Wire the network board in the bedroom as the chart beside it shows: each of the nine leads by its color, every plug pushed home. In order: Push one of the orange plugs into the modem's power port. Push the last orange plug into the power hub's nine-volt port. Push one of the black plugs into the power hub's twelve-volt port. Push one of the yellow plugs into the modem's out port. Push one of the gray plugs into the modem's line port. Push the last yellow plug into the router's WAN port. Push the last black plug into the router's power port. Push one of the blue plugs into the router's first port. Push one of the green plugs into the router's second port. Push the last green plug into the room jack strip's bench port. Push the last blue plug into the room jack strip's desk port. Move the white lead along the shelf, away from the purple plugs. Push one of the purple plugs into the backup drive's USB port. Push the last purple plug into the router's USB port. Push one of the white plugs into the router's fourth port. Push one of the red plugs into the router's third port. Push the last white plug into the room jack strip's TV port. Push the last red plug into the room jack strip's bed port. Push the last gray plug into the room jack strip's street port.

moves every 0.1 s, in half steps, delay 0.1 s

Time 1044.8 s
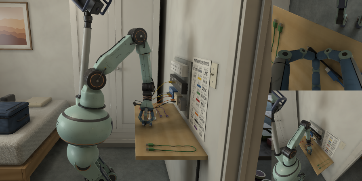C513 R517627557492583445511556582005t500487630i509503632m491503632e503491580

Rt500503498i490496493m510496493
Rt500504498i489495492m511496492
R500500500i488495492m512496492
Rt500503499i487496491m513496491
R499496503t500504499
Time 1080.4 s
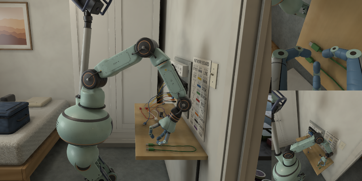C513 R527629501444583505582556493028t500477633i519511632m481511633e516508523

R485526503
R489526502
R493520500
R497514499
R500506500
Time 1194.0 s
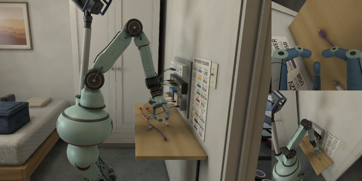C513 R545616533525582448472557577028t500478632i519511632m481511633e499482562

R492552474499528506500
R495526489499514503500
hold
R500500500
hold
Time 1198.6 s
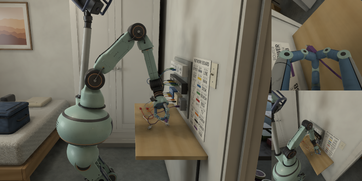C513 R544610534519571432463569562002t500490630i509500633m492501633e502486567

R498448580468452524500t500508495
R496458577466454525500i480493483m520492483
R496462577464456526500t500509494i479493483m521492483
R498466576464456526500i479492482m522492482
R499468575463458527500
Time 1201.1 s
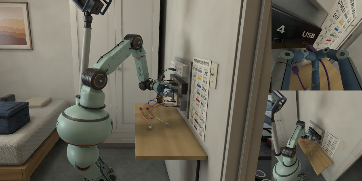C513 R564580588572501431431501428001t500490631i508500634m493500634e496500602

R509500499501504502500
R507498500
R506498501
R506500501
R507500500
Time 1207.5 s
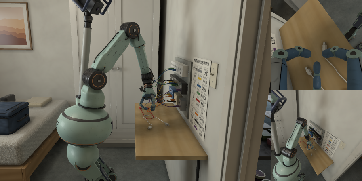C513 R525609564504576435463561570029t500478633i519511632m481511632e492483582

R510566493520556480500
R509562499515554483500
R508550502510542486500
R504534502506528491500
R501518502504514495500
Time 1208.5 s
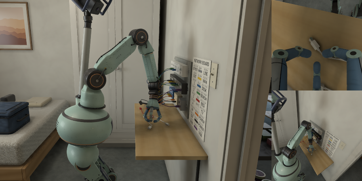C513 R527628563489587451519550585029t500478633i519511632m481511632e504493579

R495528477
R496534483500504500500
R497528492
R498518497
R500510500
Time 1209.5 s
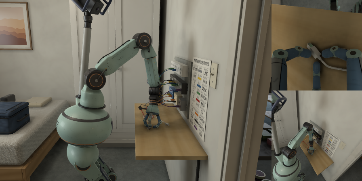C513 R525636559486587452525550583028t500478632i519510632m481510632e510498578

R501510502i496499501m504499501
R501510502t500498500i501503501m504500501
R504510502m504500501
R504510502m504500501
R502510503m504500501
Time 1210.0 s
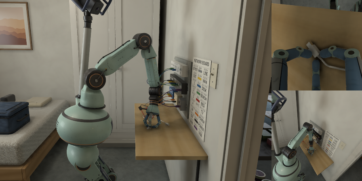C513 R526636559485587452525550583021t500479632i518506631m486505632e510499578

Rm504500501
Rm505500501
Rm505500501
R500504500m505500501
R500498500m505500500
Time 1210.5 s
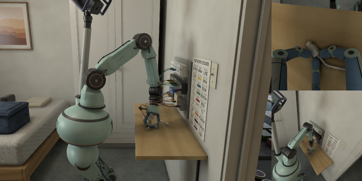C513 R526636560485587452525550583017t500478632i518506631m491503632e510499578

R500484500t500502500i500504501m502501499
R501468502499500498500t500505498i495500499m505498496
R500458500t500505498i494497498
R499458498t500505498i494496497m505497496
R500468500t500504502i498499502m500500503
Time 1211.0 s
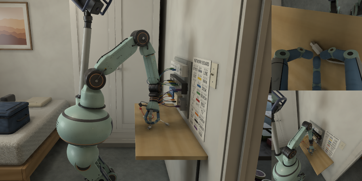C513 R526629560486587452525550583008t500483631i513508630m497502630e507494577

R500480500t500503502i498499502
R500492500t500503502
Rt500505501i497498501
Rt500505500i496498501
Rt500505499i496498500
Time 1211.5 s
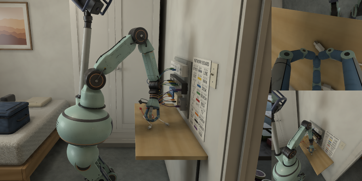C513 R526626560486587452525550583003t500489633i511506633m496502633e504491576

R501500502t500496499i503502499m491505499
R503506515t500487501i510506499m485508499
R504512524500498500500t500488501
R503510519t500492499
hold
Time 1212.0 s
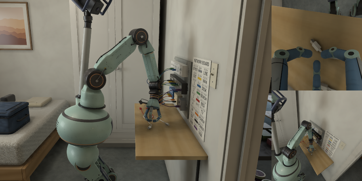C513 R526627563486587452524550583024t500479634i518510632m483510632e504492578

Rt500500499
hold
hold
R496504483
R491510465501498502500
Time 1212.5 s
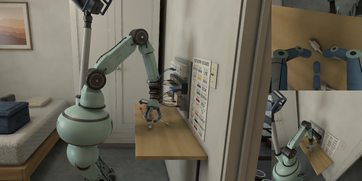C513 R526627563486587452524550583028t500478633i519511633m481511633e505493578

R489512454503498501500
R488516453
R490524463
R495532477
R498530489
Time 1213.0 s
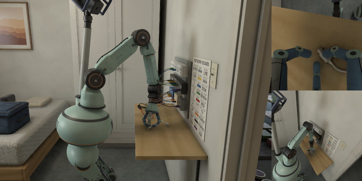C513 R524632552486587453524549584028t500478633i519511633m481511633e508494573

R499520498
R501510509
R504504517
R505502523m500502501
R507502524i500502502m499503501
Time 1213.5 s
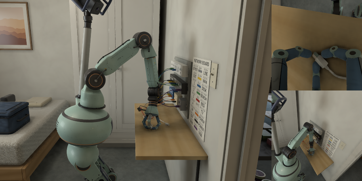C513 R524636554486587453524549584026t500478633i519509631m481509632e510497574

R508502523
R507502522i501503502m499504501
R505502516m499504502
Ri502504502
hold
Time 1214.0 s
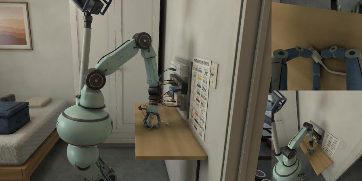C513 R525636558487587453524549584026t500478633i518509632m482510632e510498577

Ri502504502
Rm498504502
Ri502505502
R504504509
R507504514
R506504513m498504503
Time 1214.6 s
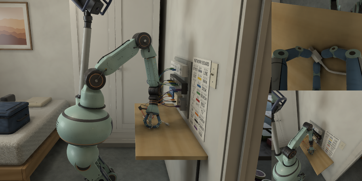C513 R526636559487587453524549584027t500478633i518510632m482510632e510498578

Ri502505503
Ri502506503m497505503
hold
hold
R506504508i503506503
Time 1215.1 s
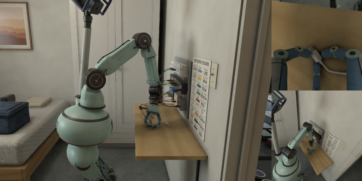C513 R526636560487587453524549584027t500478633i519510632m482510632e510498578

R509504513
R508506512
Ri502506502m497505502
hold
hold
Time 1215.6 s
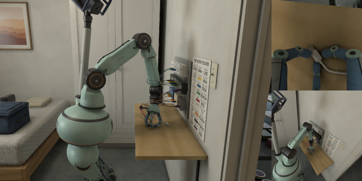C513 R527636562487587453524549584028t500478633i519510633m481511632e510499579

hold
Ri502507502
Rm497506503
R503504505
R508504512
R509506513
R506506508i501506503
hold
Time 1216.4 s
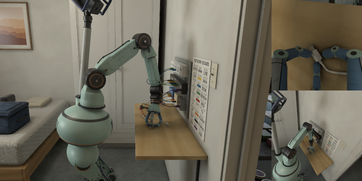C513 R528636563487587453524549584029t500478633i520512632m481511633e510499580

hold
R502506503
R503506505t500505500i496500501m503500501
R509506511i496498500m504498500
R513508513i496498500m504498500
R509506511t500498500i496498500m504498500
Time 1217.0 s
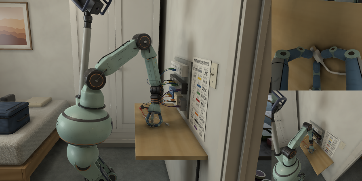C513 R529636565486587453524549584022t500481633i517509632m484509632e510499580

R504506507t500503497i495499498m504499498
R502506503t500509494i489496494m509496494
R502506503t500515491i484494489m515494489
Rt500514491i484494488
Rt500512493i484494489m512495492
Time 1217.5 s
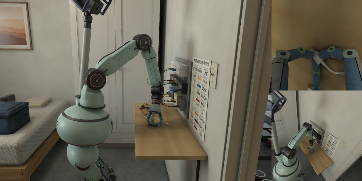C513 R530636566486587453524549584016t500483631i515506631m487506630e510500581

Rt500511493
R499504503
R499500503
R501492502
R501476502
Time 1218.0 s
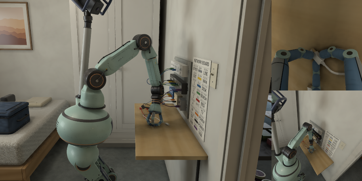C513 R530636566486587453524549584015t500484631i515507631m487505630e510500581

R500464500
R498458501i484492487
R500460500
R500470500
R500482500
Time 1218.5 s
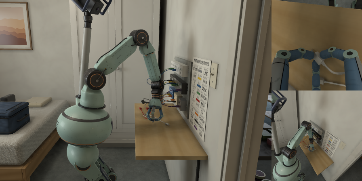C513 R530626566487587453524549584015t500485631i515508631m487505630e505494579

hold
R500498500
Rm513497492
hold
hold
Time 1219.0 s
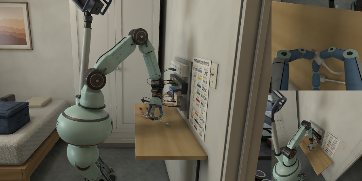C513 R530625566487587453524549584015t500485631i515508631m487505630e504492579

hold
hold
hold
R499502484497496499500
R497506466494494502500
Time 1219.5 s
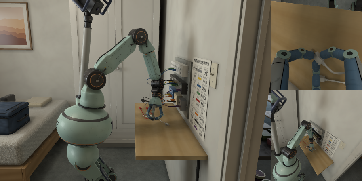C513 R530625566487587453523549584015t500485631i515508631m487505630e504492579

R493508450489494502500i483491487m513498493
R494510440489492502500
R492510433488490503500
R492510433487490502500
R491514436488492501500
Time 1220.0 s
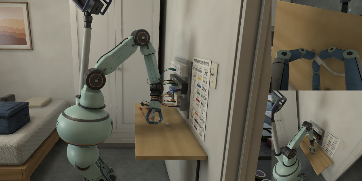C513 R529627550489582444516557580015t500485631i515508631m487506630e507494575

R492518441489494502500
R493526450
R495532463497498499500
R498530479t500509494i483491485m513498493
R497524492
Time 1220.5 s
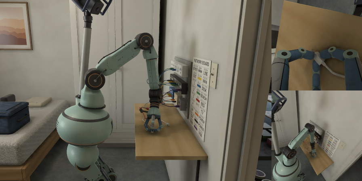C513 R527634537490578439512562578015t500485631i515508631m487506630e513499570

R499512498
hold
hold
Rt500504497i491496494m507499497
Rt500499500i500499500m501500500
Rt500498500i502501500m498501500
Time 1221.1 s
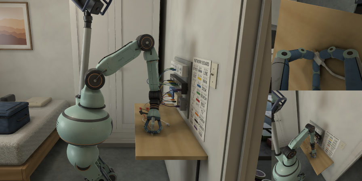C513 R527635537490579439512562578015t500485631i515507631m487506630e514501570

Rt500496500i504503500m496502500
Rt500496500m496503500
hold
Ri503504502
Ri504504502m498503501
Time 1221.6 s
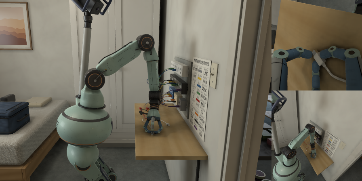C513 R527636536490579439512562578021t500480631i517506629m484506630e514501570

Ri504505502m498503502
Rm498504502
Ri504505503m498504502
Ri504505503
R502504506i504505503m497504502
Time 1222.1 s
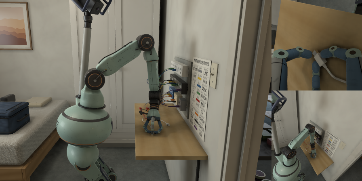C513 R527635536490579439512562578023t500480631i519507630m484507630e514501570

R502502513i504506503
R502502518
R503504519i502506502
R503504515m500503501
hold
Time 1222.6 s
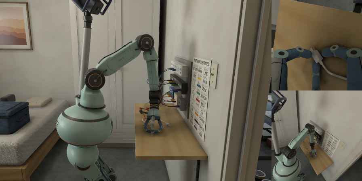C513 R527635540491579439512562578026t500480631i521508632m482508631e514501572

Ri500506501
hold
Ri499506501m501503501
hold
hold
Ri498506501m502503500
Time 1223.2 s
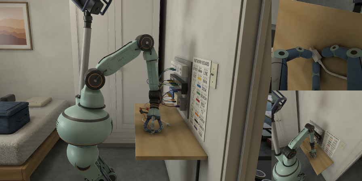C513 R527635540491579439512562578026t500480631i521509632m482508632e514501572

hold
hold
Ri498506500
Ri497505500m502502500
Rm502502499
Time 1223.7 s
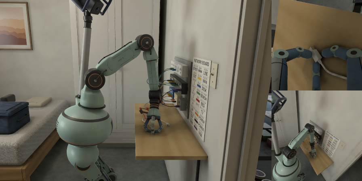C513 R527635540491579439512562578026t500480631i521509631m482509631e514501572

R501506502500506500500
R504506499502518499500
R508504497503524498500
R508504504502516499500m500501501
R507504510500506500500
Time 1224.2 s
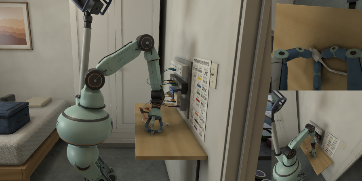C513 R528635540484580442521560577024t500480631i519510631m485510630e514501571

R504504509m499500502
hold
Rm498501501
Ri500505501
hold
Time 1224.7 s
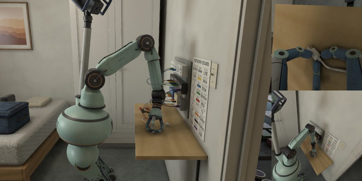C513 R528635541483580442522560577023t500480631i518509631m484508631e514502571

R501504502i501505501m498501501
Rm498501501
R502504503t500504501i498502502m502500502
R504506507i498500502
R504506509t500504501m503500502
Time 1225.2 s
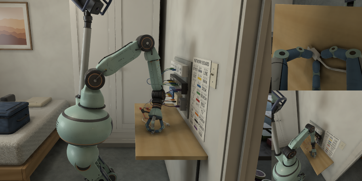C513 R528635541483580442522560577021t500482632i518508631m484507631e515502571

R503506508t500504500i496501501m504500501
R502508506t500504500i495501501m505500501
Rt500504500i495501501m505500500
R502508503t500499500i495501501m505500500
Ri499503500m505500500
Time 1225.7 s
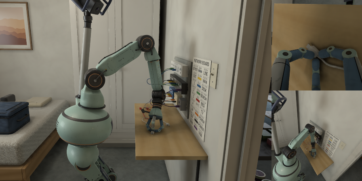C513 R529636543483580442522560577012t500485633i515505632m489504632e515502572

Rm505499500
R501508502
R501506502i498504501m501502500
R500500500t500504498i494502498m504500497
R500492500i494502499
R501478502m504499497
